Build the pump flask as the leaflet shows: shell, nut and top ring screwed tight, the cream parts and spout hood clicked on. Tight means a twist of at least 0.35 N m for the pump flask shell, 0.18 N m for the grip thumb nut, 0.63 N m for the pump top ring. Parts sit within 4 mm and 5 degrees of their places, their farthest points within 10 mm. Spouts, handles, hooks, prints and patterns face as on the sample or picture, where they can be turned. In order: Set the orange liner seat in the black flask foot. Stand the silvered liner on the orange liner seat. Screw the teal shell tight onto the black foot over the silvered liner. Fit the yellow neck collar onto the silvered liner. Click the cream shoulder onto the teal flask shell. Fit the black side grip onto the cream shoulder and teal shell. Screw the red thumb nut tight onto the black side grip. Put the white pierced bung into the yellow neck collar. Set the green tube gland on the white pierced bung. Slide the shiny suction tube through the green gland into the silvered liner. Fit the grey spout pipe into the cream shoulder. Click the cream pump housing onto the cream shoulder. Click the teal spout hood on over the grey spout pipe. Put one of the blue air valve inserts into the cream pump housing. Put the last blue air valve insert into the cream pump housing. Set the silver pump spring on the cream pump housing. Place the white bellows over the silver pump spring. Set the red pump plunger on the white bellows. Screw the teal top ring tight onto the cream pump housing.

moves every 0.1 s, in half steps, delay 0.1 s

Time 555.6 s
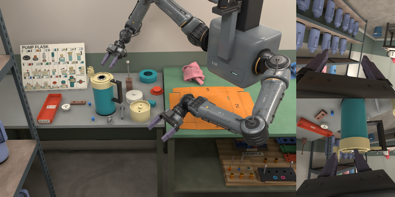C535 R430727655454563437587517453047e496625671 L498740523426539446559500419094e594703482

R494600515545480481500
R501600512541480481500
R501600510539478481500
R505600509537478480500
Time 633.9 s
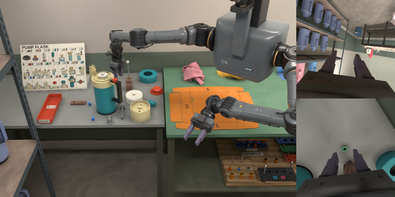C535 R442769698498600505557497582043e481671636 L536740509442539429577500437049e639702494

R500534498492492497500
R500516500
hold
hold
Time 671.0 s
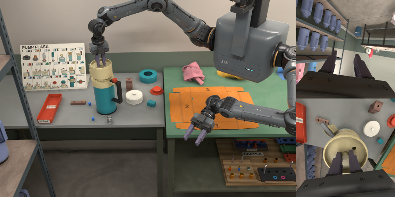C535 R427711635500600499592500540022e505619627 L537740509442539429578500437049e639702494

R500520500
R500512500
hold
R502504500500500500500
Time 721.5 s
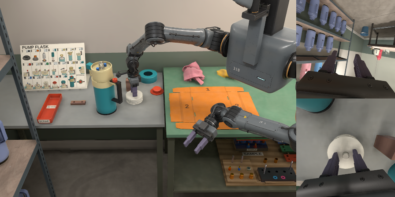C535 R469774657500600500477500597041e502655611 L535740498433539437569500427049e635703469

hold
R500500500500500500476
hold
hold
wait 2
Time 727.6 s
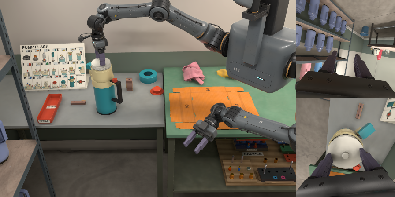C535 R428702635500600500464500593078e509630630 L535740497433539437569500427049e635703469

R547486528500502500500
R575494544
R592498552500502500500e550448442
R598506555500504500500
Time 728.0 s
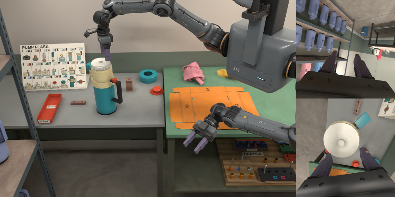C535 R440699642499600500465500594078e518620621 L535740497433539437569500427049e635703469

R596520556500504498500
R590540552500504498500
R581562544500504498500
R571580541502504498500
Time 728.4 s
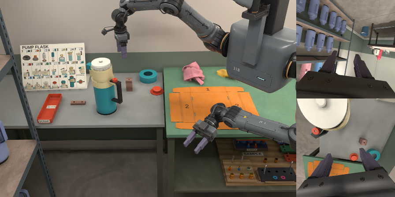C535 R460706654499600500468500595078e522619610 L535740498433539437569500427049e635703469

R562588536
R558592533500504500500e475534489
R556594533e472536501
R556592533500504498500e467542504
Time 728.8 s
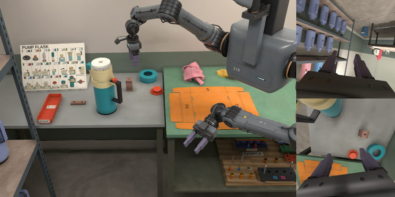C535 R473723661500600500470500595078e518625606 L535740497433539437569500427049e635703469

R558592533e464546512
R558592533500504500500
R558592533
R556592533502504500500
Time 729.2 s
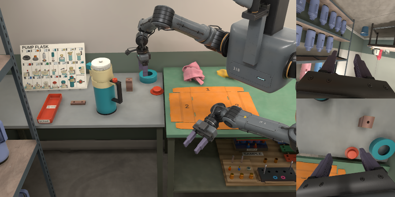C535 R487747669500600500473500596078e508638611 L535740497433539437569500427049e635703469

R556592533
R553586531500504500500
R547574526
R538556521e483536538
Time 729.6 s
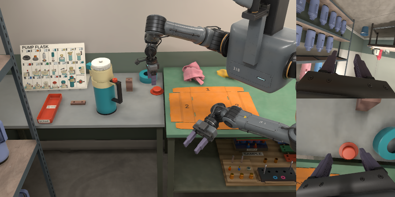C535 R500767676500600500476500597078e501651620 L535740497433539437569500427049e635703469

R525538513500502500500
R513522508
hold
hold
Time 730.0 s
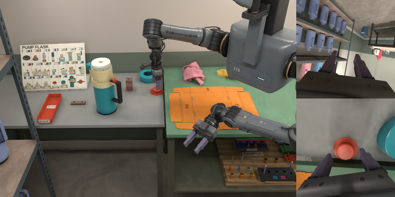C535 R505774679500600500477500597078e499655624 L535740498433539437569500427049e635703469

hold
R500510500
R502520500
R502528498
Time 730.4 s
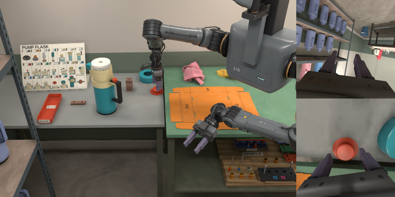C535 R505776679500600500477500597078e499656625 L535740497433539437569500427049e635703469

R500530498
R500526500
R500520500
R498512500
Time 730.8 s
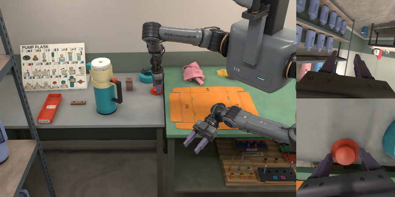C535 R505782679500600500477500597078e498660626 L535740497433539437569500427049e635703469

hold
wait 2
R500500500500500500478
hold
hold
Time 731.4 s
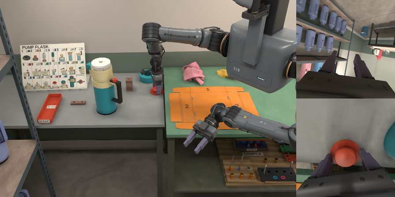C535 R505783679500600500477500597078e498661626 L535740498433539437569500427049e635703469

hold
hold
hold
R496492500
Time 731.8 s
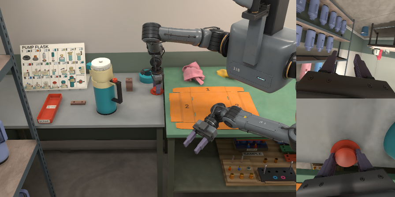C535 R505783679500600500477500597057e498661626 L535740498433539437569500427049e635703469

R486478498
R472458495
R462438485500498500500
R455420476500496500500
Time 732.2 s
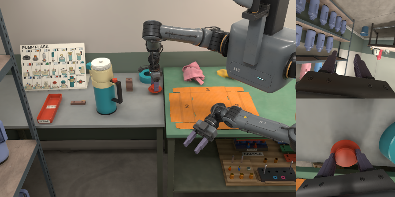C535 R499774678500600500476500597057e500654622 L535740498433539437569500427049e635703469

R449406470500496500500
R447400469e535428458
R447398469500496500500
R447398469
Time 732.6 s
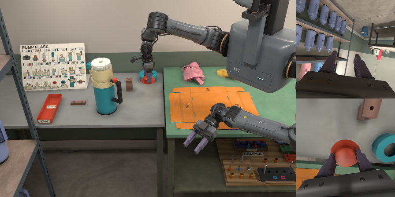C535 R488751671500600500473500596057e507639612 L535740497433539437569500427049e635703469

R446400467500496500500
R446400467500496500500
R446400467
R444402467500496500500
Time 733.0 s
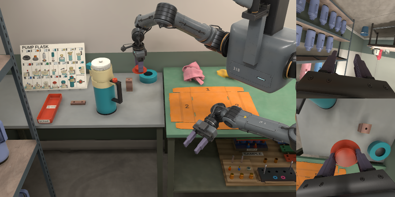C535 R476729663500600501471499596057e516628607 L535740497433539437569500427049e635703469

R442402467e533452512
R438406464498496500500
R432410461498496500500
R429416459500496500500
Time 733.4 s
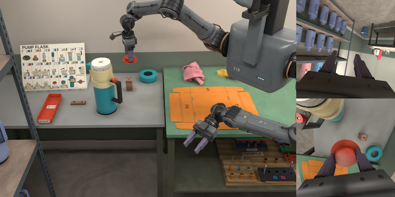C535 R461707655500600500468500595057e522618611 L535740498433539437569500427049e635702469

R423424454500496500500
R416442449500496500500
R406464444500496500500
R406486444500496500500
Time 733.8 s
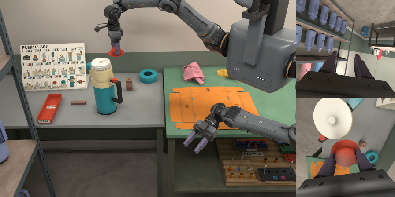C535 R443694644501600501465500594057e519618623 L535740498433539437569500427049e635702469

R413502451498496502500
R434514462
R461520477
R479518487500498500500
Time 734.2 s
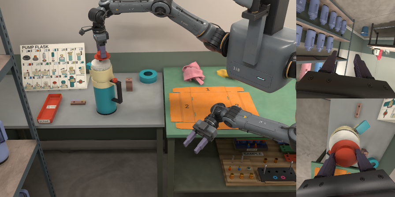C535 R428696635500600500464500593057e510629633 L535740498433539437569500427049e635702469

hold
R498504500500500502500
hold
R500500500
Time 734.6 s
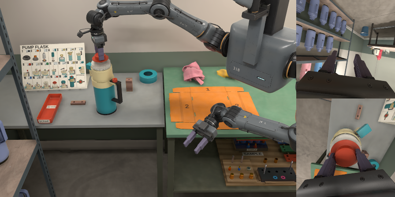C535 R427697635500600500463500593057e509630632 L535740498433539437569500427049e635702469

R500506500
R500518500
R500524500
R500522500
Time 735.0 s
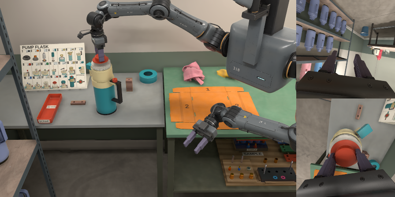C535 R427700635500600500463500593057e509631631 L535740497433539437569500427049e635702469

R500516500
hold
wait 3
R500502500500500500509
hold
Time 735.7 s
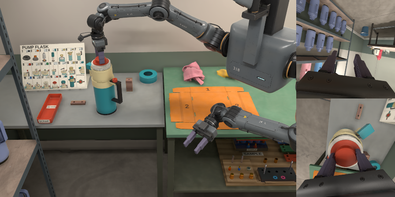C535 R427702635500600500463500593057e509631630 L535740498433539437569500427049e635702469

hold
hold
hold
hold
R500490500
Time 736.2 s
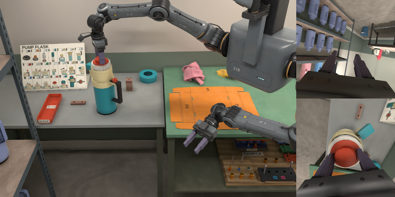C535 R427703635500600500463500593066e509631630 L535740498433539437569500427049e635702469

R500476500
R503464506500498500500
R512454518500494500500
R530460538500488500500
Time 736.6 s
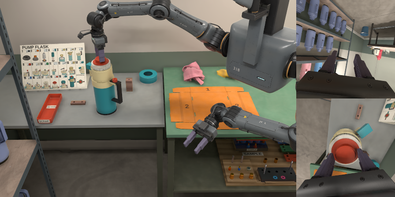C535 R428697636500600500462500592066e510628633 L535740497433539437569500427049e635702469

R548476564500482500500
R563492580500480500500
R566500585500480500500
R564512585500480498500e520478484
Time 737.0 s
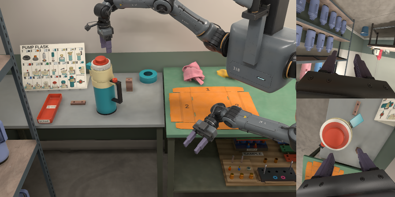C535 R439692651499600500450500586066e516621629 L535740498433539437569500427049e635702469

R562530582500478498500e512488485
R559546580502478498500
R555556573502480500500
R552562569500480500500
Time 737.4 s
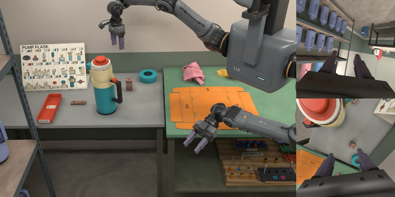C535 R453700669500600500436500577066e516621625 L535740498433539437569500427049e635703469

R550568567500478498500
R548572566500478498500
R547576562500480500500
R545578558502480500500
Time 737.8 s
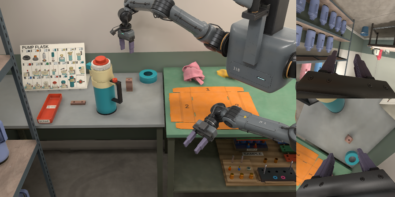C535 R464715684500600500425500566066e509630627 L535740498433539437569500427049e635703469

R545580558502480500500
R543582558500480500500e476544533
R541582556500482500500
R541582556500482500500
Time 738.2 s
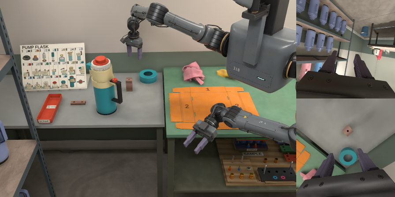C535 R474734697500600500415500553066e503641634 L535740497433539437569500427049e635703469

R541584556500480500500
R541582556500480500500
R541582556500480500500
R538576551502482500500
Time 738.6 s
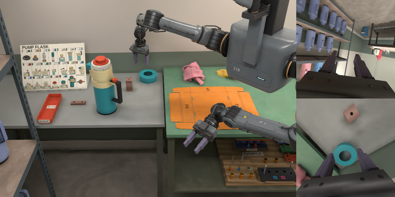C535 R483752709500600500408500540066e500654646 L535740497433539437569500427049e635703469

R533564542502486500500
R526550533500488500500
R517534524500492500500
R508520513
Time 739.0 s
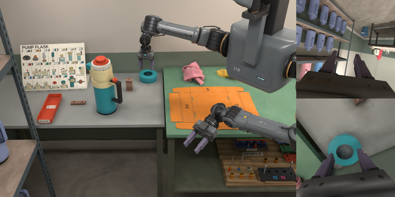C535 R490766718500600500404500530066e500662654 L535740497433539437569500427049e635703469

R503508504500498500500
hold
hold
hold
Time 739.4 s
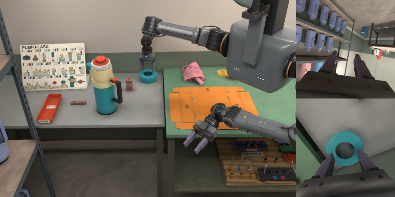C535 R491767719500600500404500528066e500662655 L535740498433539437569500427049e635702469

R500502500500500500461
R500506500
R502508500
R502508500
R502512498
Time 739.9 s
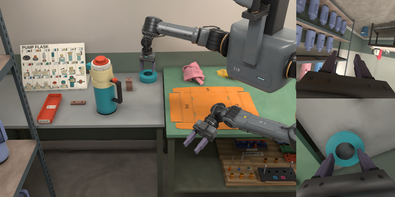C535 R491769719500600500404500528053e500663655 L535740498433539437569500427049e635702469

R500516498
R500522500
R500526500
R500518500
